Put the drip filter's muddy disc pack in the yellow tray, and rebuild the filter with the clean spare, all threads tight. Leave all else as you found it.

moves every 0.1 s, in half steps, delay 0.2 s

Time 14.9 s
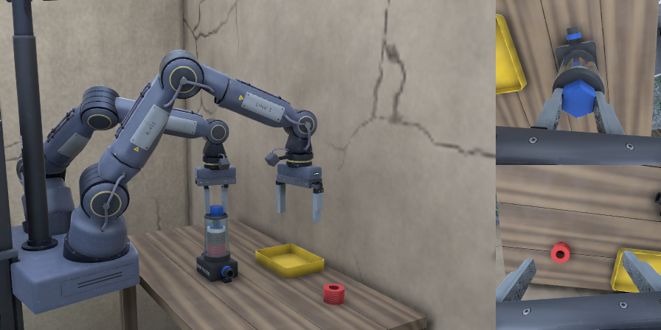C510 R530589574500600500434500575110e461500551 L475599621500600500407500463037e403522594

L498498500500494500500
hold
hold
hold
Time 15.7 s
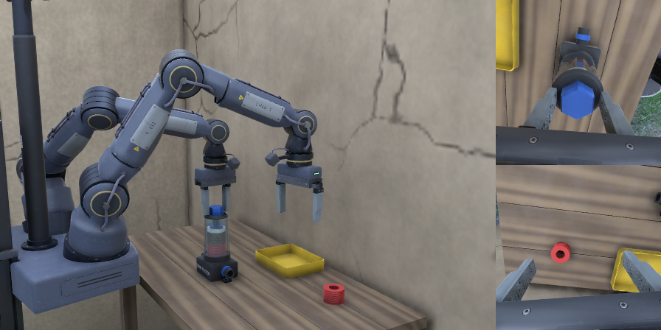C510 R530589574500600500434500575110e461500551 L475599620500600500412500452053e403522594

L498498500498616500500e500476534
L496498500500620500500
L496496502500618500500
L496498500500620500500e500492516
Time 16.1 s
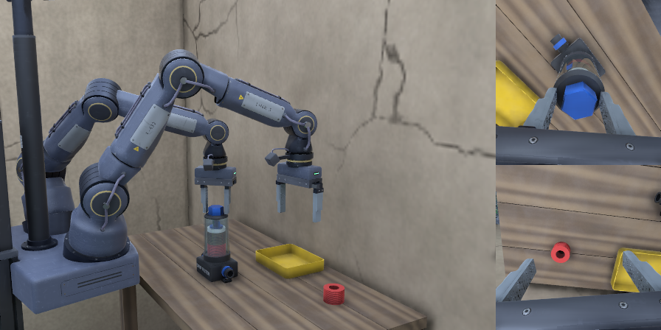C510 R530589574500600500434500575110e461500551 L475599620500600500406500534053e403517600

L498498500500620500500e504502504
L498500500500618500500e502504496
L498498500500616500500e502500502
L496498502500620500500e502500502
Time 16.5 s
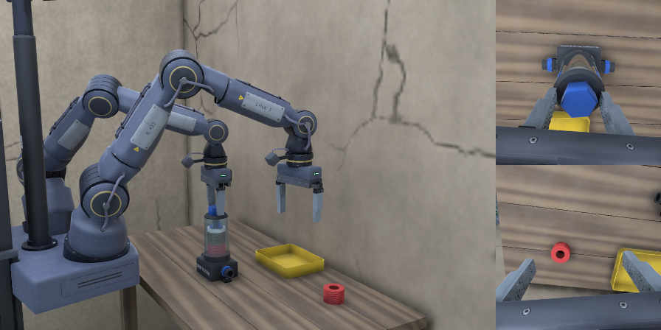C510 R530589574500600500434500575110e461500551 L475599620500600500455500589053e402515603

L496498502500618500500e502502502
L498498500500618500500e502500502
L498498500500620500500e502502500
L498498500500618500500e502504498
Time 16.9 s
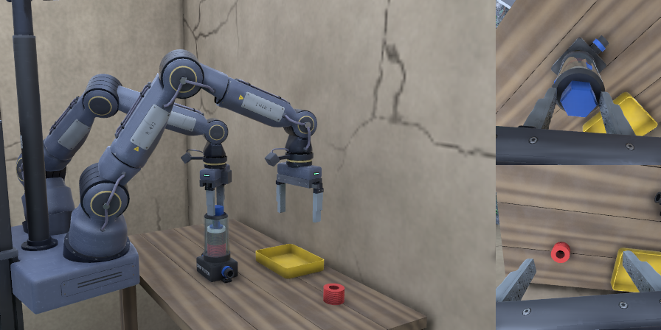C510 R530589574500600500434500575110e461500551 L475599620500600500546500589053e402515603

L496500500500620500500e502502500
L496498500500618500500e502500500
L498498500500620500500e502502498
L498498500500610500476e502502502
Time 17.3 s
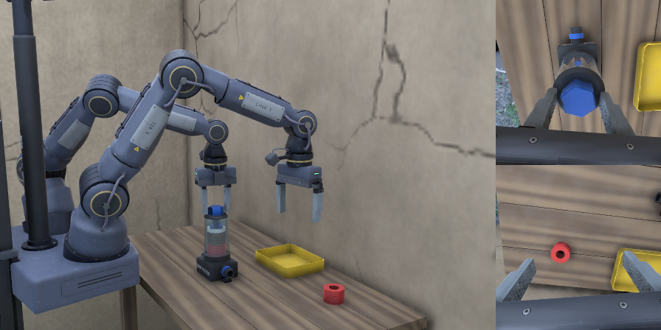C510 R530589574500600500434500575110e461500551 L475599620500600500597500524053e402515604

L498498500500570500500
L496498502498530500500
hold
L498498500500500498500
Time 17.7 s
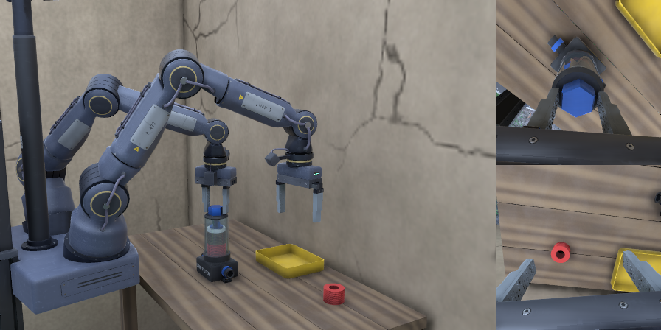C510 R530589574500600500434500575110e461500551 L475599620500600500593500462041e403514604

hold
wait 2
L498498500500452498500
L498498500500406498500
L498498500500384498500
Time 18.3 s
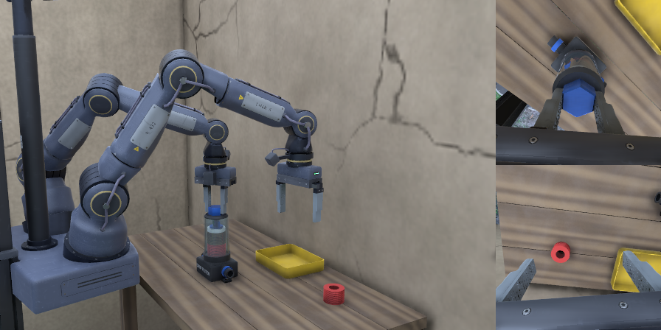C510 R530589574500600500434500575110e461500551 L475599620499600500592500461037e403514605

L498498500502382500500
L498498500502382500500
L496498500502384500500
L496498500502380500500
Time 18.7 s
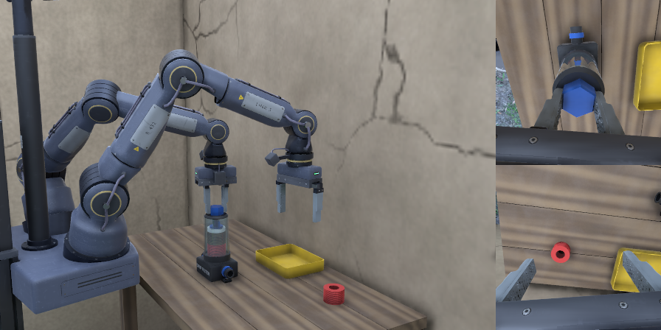C510 R530589574500600500434500575110e461500551 L475599620500600499590500544037e403518599

L496498500502380500500e501512488
R496498500 L496498500502380500500e502502498
L494498499502382500500e502502498
L494498499502384500500e502502500
